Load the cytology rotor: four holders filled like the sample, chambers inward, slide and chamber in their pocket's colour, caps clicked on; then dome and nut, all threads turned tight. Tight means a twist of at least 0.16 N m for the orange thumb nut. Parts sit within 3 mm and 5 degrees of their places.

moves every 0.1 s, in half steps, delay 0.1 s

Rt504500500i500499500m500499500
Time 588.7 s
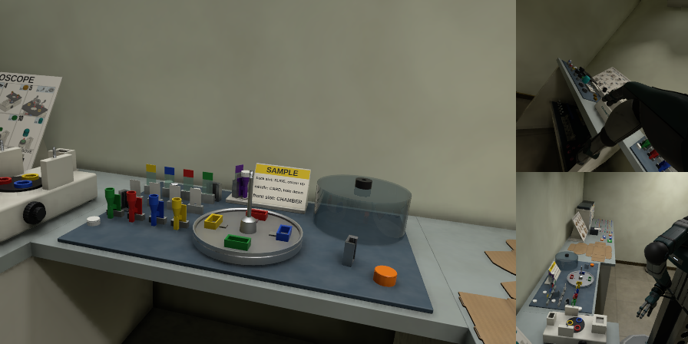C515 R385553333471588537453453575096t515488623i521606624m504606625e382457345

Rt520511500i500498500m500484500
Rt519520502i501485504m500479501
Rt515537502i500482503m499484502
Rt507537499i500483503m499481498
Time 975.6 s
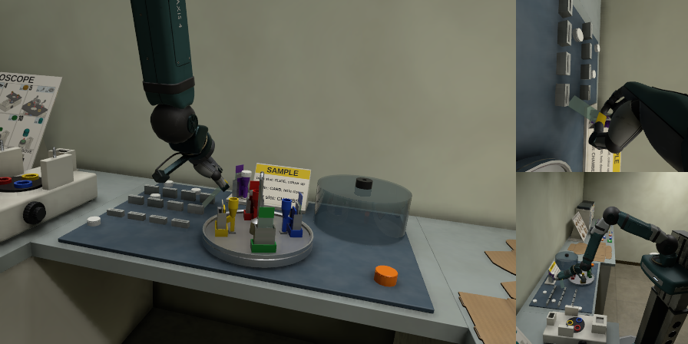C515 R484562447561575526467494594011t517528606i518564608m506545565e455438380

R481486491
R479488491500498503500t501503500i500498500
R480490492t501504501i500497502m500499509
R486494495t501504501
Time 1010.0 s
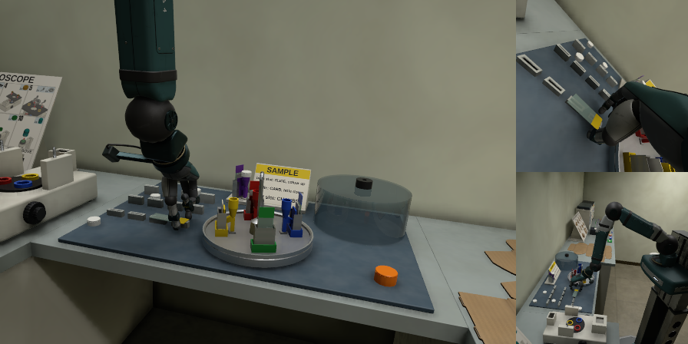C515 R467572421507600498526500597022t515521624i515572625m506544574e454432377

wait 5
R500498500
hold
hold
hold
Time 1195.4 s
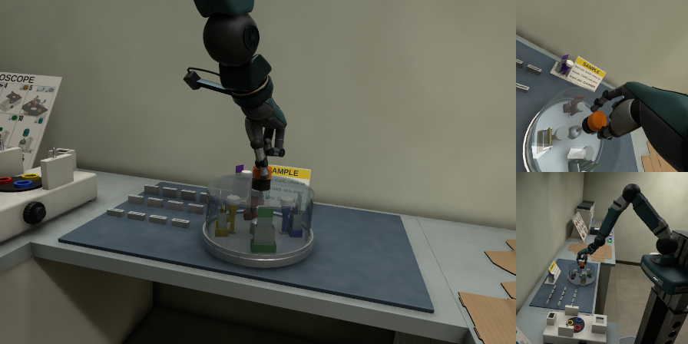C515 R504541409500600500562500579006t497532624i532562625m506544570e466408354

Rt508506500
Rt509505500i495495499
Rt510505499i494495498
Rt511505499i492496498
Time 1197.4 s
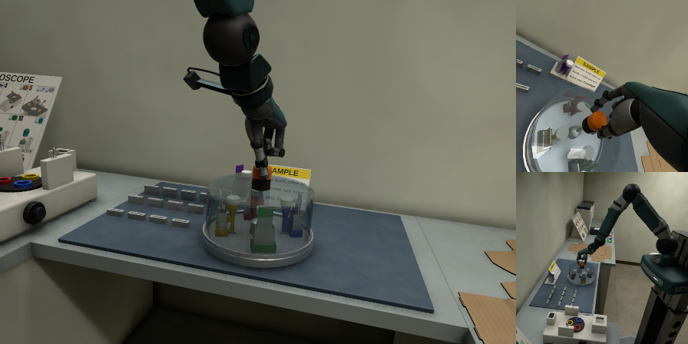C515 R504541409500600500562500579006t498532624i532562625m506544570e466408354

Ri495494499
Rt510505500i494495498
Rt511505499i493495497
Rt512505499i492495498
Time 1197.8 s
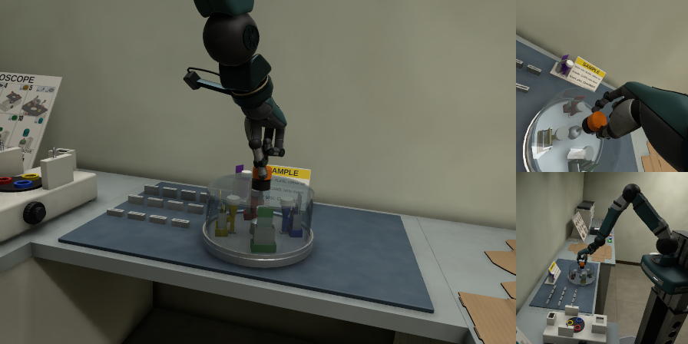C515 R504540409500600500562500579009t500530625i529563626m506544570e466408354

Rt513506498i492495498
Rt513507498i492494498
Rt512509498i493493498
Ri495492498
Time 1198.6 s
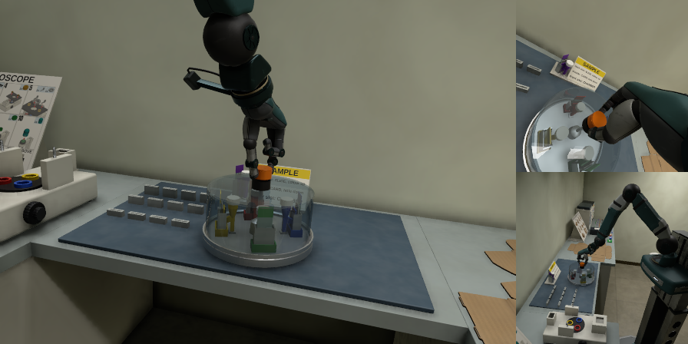C515 R504541409500600500562500579020t514523625i515571626m506544570e466408354

Rt488502500i513498500
Rt483506500i517493500
Rt485509499i514492500
Rt493509499i506491499
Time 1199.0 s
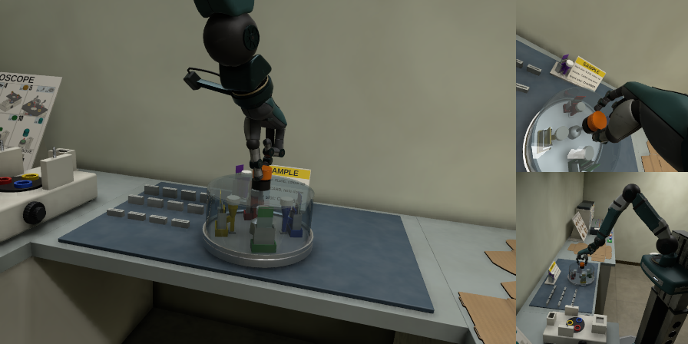C515 R504541409500600500562500579017t501525625i529569626m506544570e466408354

Rt502511500i498491499
Rt507511500i494489498
Rt509507500i495493498
Rt509506500i495494498
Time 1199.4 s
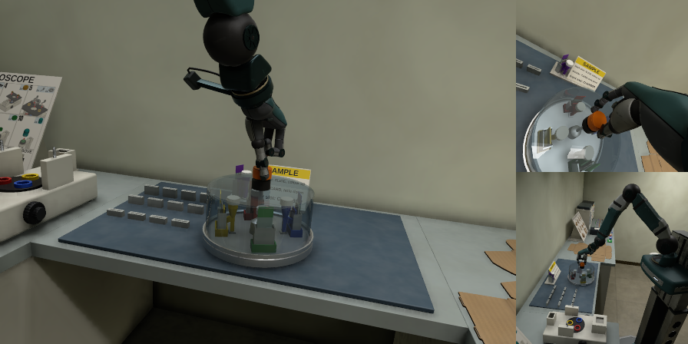C515 R504541409500600500562500579006t498532625i531562626m506544570e466408354

Rt509505500i494494498
Rt510505499i493495498
Rt512505499i493495498
Rt513506498i492495497
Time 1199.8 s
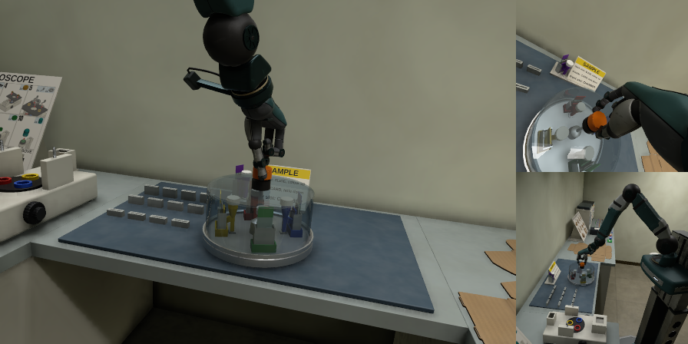C515 R504541409500600500562500579010t501530625i527564626m506544570e466408354

Rt513507498i492494498
Rt513508498i493493498
Ri495492498
Rt506500500i496500500
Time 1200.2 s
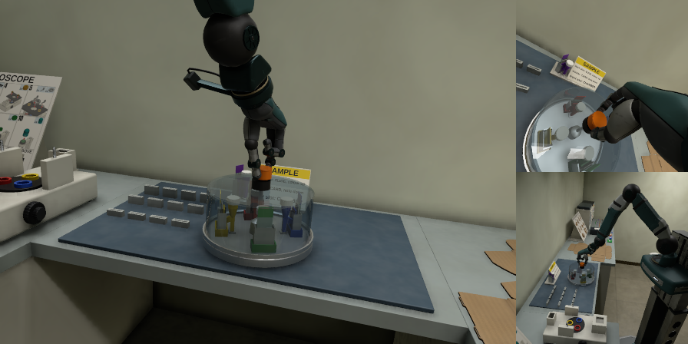C515 R504541409500600500562500579016t511525625i518569626m506544570e466409354

Rt503498500i498503500
Rt502496500i499505500
Rt498498499i503503499
Rt491500500i510500500
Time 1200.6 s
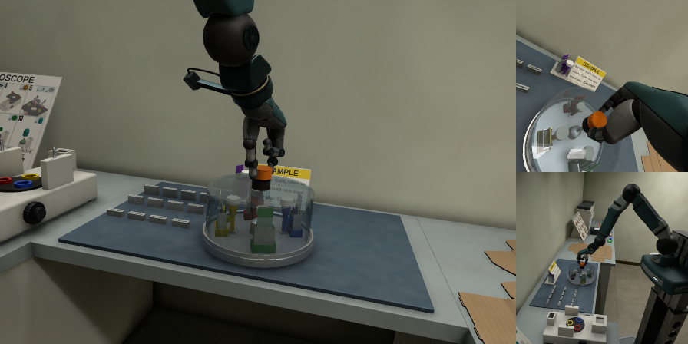C515 R504541409500600500562500579021t515522625i515572626m506544570e466408354

Rt484505500i515495500
Rt483508500i516492500
Rt490509499i510491499
Rt499510499i502491499
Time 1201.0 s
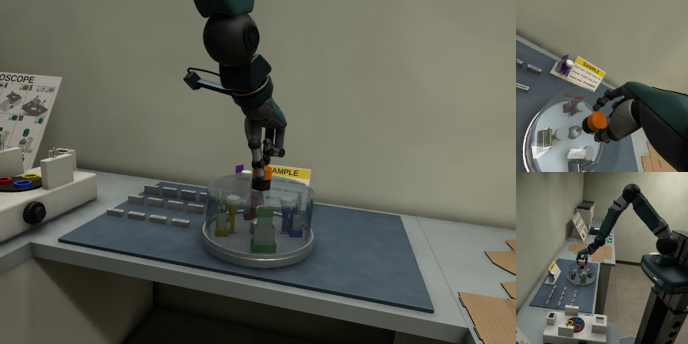C515 R504541409500600500562500579015t498526625i532567626m506544570e466408354

Rt506511500i495490499
Rt508510500i493490499
Rt509506501i495494499
Rt509506500i495495498
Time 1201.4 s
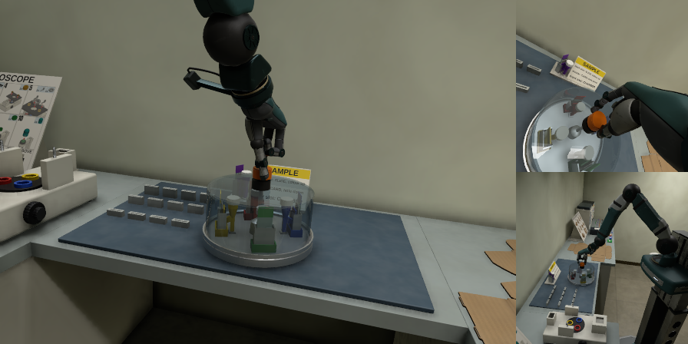C515 R504540409500600500562500579006t498532625i531561626m506544570e466408354

Rt510505499i494495497
Rt511505499i493496498
Rt512505498i492495498
Rt513506498i492495498
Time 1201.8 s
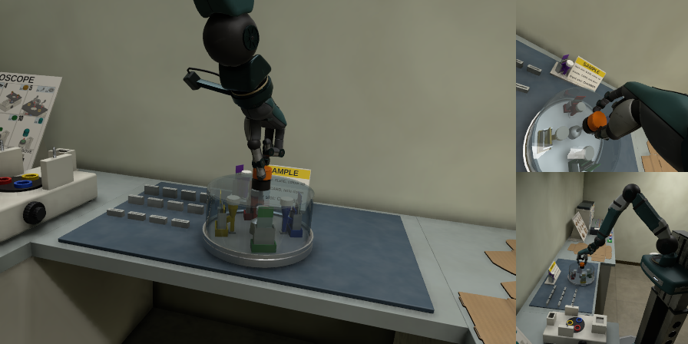C515 R504541409500600500562500579011t503529625i526565626m506544570e466408354

Rt512508498i492494498
Rt511509498i493493498
Rt509510498
Rt504499500i497502500
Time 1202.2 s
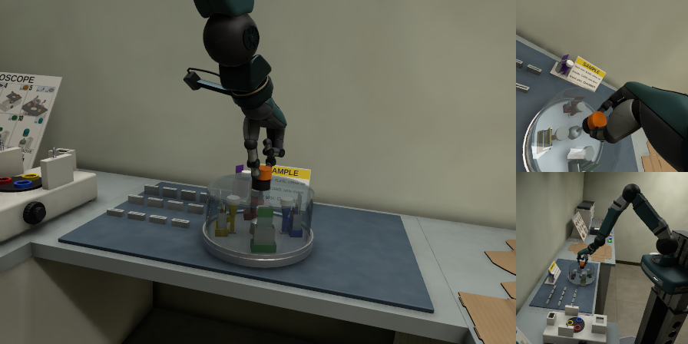C515 R504541409500600500562500579016t512525625i516568626m506544570e466408354

Rt502496500i499505500
Rt499496500i501505500
Rt493498500i507502500
Rt486503500i514497500
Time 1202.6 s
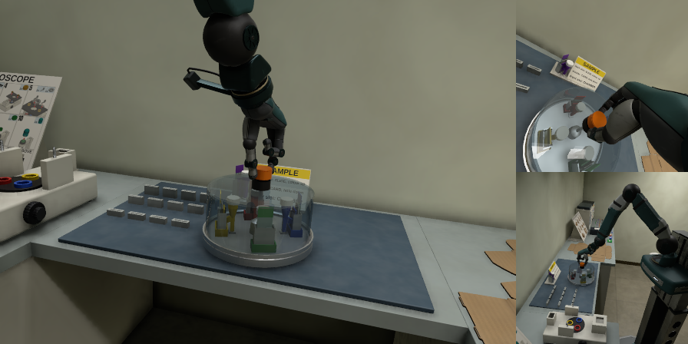C515 R504541409500600500562500579022t514522625i515573626m506544570e466408354

Rt483508499i517493499
Rt487510499i513491499
Rt495510499i504491499
Rt504510500i497490499
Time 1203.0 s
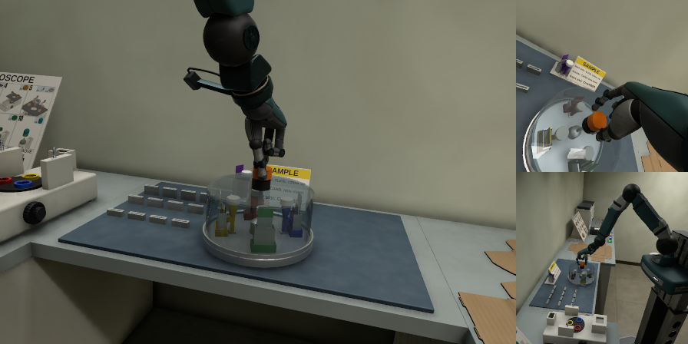C515 R504541409500600500562500579011t497529625i533566625m506544570e466408354

Rt508510500i494490499
Rt509506500i495493499
Ri495494498
Rt509505500i494495498
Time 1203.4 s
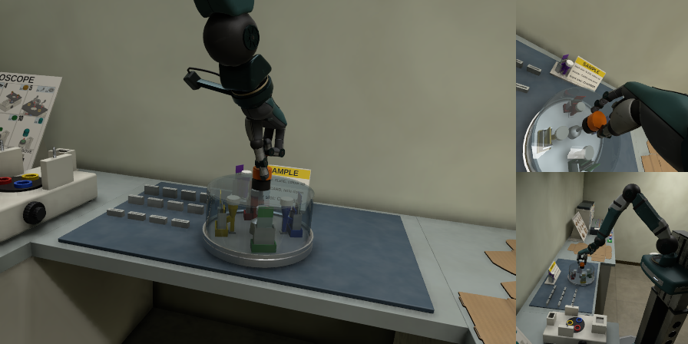C515 R504541409500600500562500579006t499532625i531561626m506544570e466408354

Rt510505499i493496498
Rt512505499i492496498
Rt513505499i492495498
Rt513507498i492494498
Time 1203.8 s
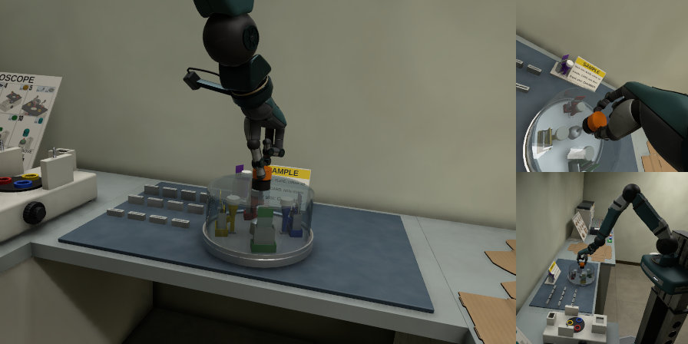C515 R504541409500600500562500579012t503528625i524566626m506544570e466408354

Rt512508498i493493498
Rt510509498i495492498
Rt505500500i497501500
Rt503497500i499504500
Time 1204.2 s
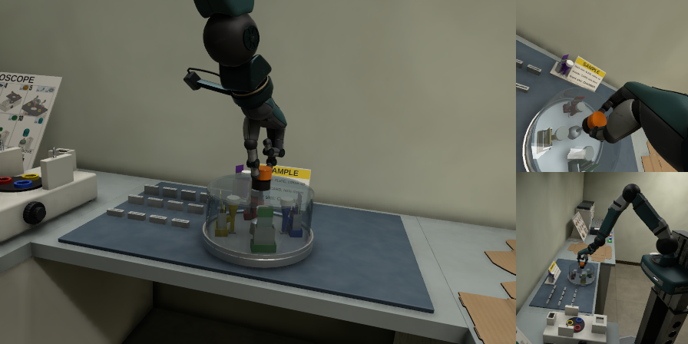C515 R504541409500600500562500579016t513525625i515568626m506544570e466408354

Rt502496500i500505500
Rt496497499i504503499
Rt489501500i511500500
Rt483506500i516495500
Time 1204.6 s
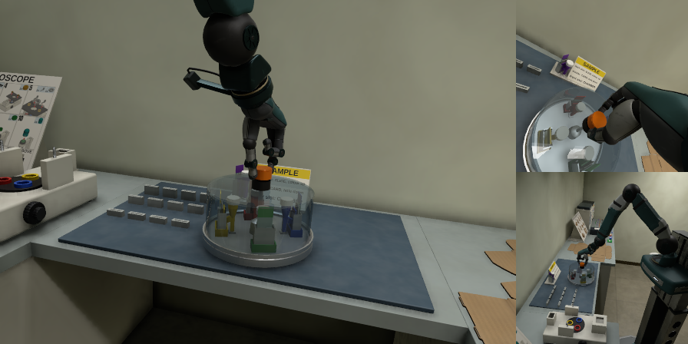C515 R504541409500600500562500579022t513522625i517573625m506544570e466408354

Rt484509499i515492500
Rt492509499i508491499
Rt501510500i500490499
Rt507511500i495490498
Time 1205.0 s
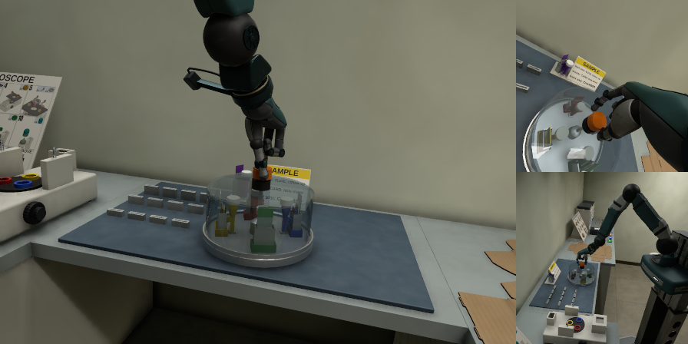C515 R504541409500600500562500579009t496530624i533564625m506544570e466408354

Rt509508501i494492499
Rt508506500
Rt509505499i495494498
R500502500t510505499i494495498
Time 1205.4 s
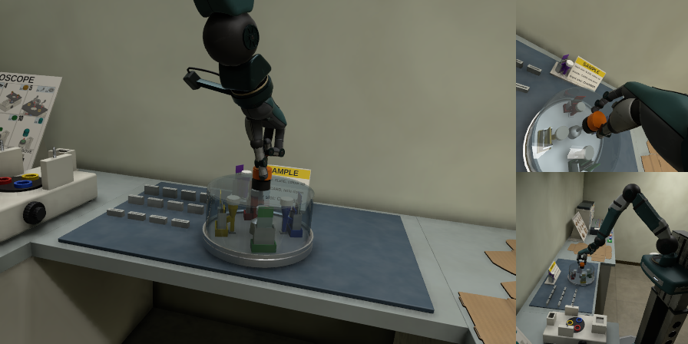C515 R504540409500600500562500579007t499531625i530562626m506544570e466408354

Rt511505499i493496498
Rt512506499i492496498
Rt513506498i492495498
Rt512508498i492493498
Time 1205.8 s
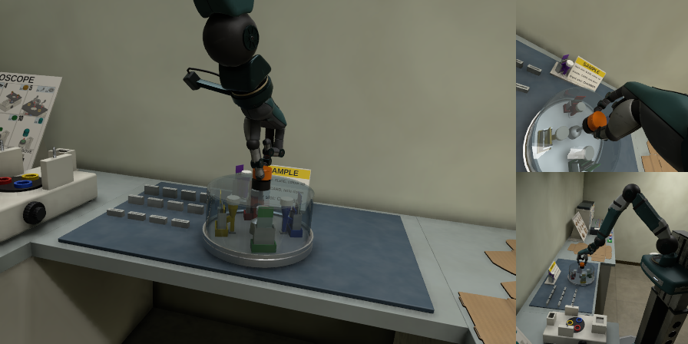C515 R504541409500600500562500579013t505528625i524567626m506544570e466408354

Rt511509498i494492498
Rt506500500i495501500
Rt504498500i498503500
Rt502496499i499505499
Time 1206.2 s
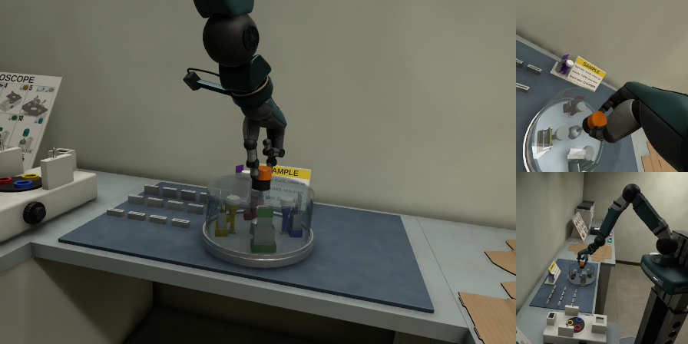C515 R504541409500600500562500579017t513525625i515570626m506544570e466408354

Rt499496499i502503499
Rt491499500i508501500
Rt485503500i515496500
Rt483508500i516492500
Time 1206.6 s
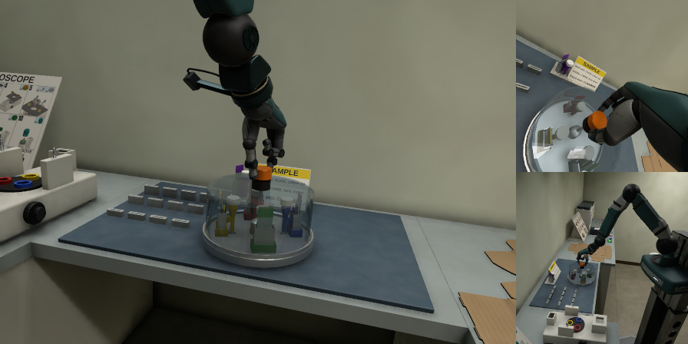C515 R504541409500600500562500579022t510522625i520573626m506544570e466409354

Rt489509500i511491500
Rt497510500i503491500
Rt505511500i496490499
Rt508511500i494490498
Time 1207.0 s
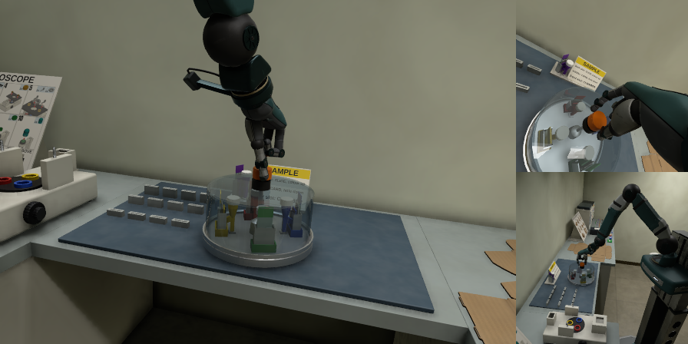C515 R504541409500600500562500579008t497531625i533563626m506544570e466409354

Rt509507500i495493498
Rt509506500i495494498
Rt510505499i494495498
Rt510505499i492495498
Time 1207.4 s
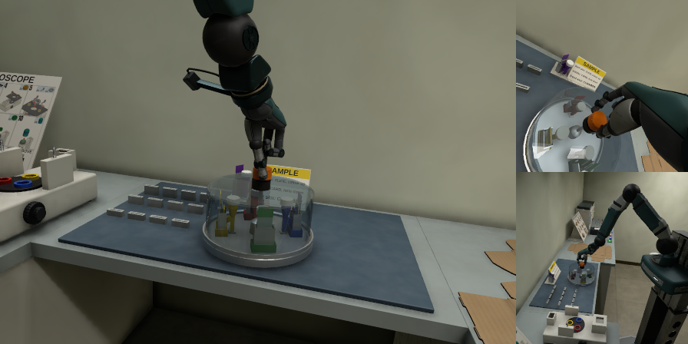C515 R504541409500600500562500579007t500531625i530563626m506544570e466408354

Rt511505498i491495497
Rt512506498i491494497
Rt512508498i492493498
Rt511509498i494492498
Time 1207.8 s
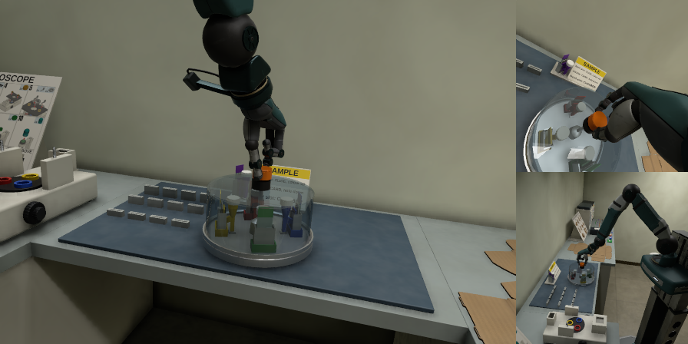C515 R504541409500600500562500579015t507526625i521568626m506544570e466409354

Rt509510498i496491498
Rt503499500i497501500
Rt502496500i499504500
Rt500496499i500504500
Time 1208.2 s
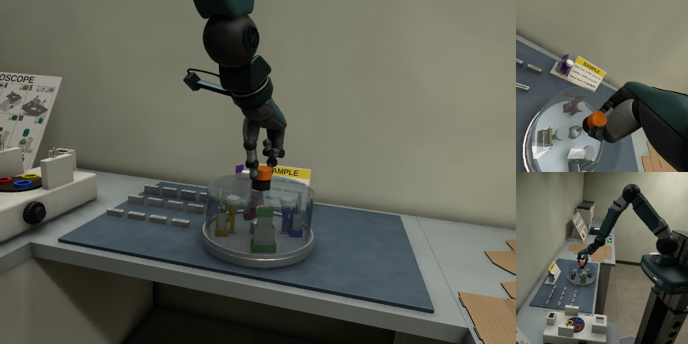C515 R504541409500600500562500579018t514524625i515570626m506544570e466409354

Rt495498499i506503499
Rt487502500i512499500
Rt483507500i517494500
Rt485509500i514492500
